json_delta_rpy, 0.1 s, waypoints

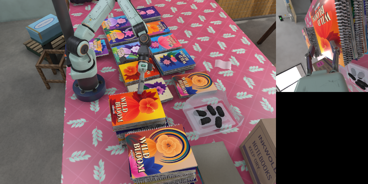R 228 -251 231, -26 -81 -52, 0 54 -84, 46. Camera 127 -778 847, 11 64 -76, 98 -19 -2

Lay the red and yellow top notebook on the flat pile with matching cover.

{"arm": {"position": {"x": 23.6, "y": 27.5, "z": -14.0}}}
